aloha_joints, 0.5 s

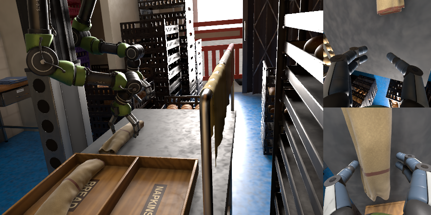R joints -41 -15 89 25 -102 43, 215 -46 28, 5 0 -100, 100 -4 5, 85, tips 0 -52 146, 12 51 147, -12 51 147. L joints -7 -40 121 -2 -97 -8, 225 199 121, 39 -11 -91, -88 23 -41, 43, tips 0 31 145, 12 -30 147, -12 -30 146. Torso joints 836. Base. Camera 716 -1063 470, -29 91 -29, 96 28 -8
[-0.115, -0.698, 2.109, -0.035, -1.685, -0.143, 0.34, 0.000, 0.031, 0.145, 0.012, -0.030, 0.147, -0.012, -0.030, 0.146, -0.723, -0.256, 1.545, 0.440, -1.772, 0.744, 0.68, 0.000, -0.052, 0.146, 0.012, 0.051, 0.147, -0.012, 0.051, 0.147, 0.836, 0.000, 0.000, 0.000]

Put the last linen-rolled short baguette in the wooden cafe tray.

[-0.115, -0.698, 2.108, -0.035, -1.685, -0.143, 0.34, 0.000, 0.031, 0.145, 0.012, -0.030, 0.147, -0.012, -0.030, 0.146, -0.712, -0.236, 1.506, 0.447, -1.775, 0.730, 0.68, 0.000, -0.051, 0.146, 0.012, 0.051, 0.147, -0.012, 0.051, 0.147, 0.836, 0.000, 0.000, 0.000]
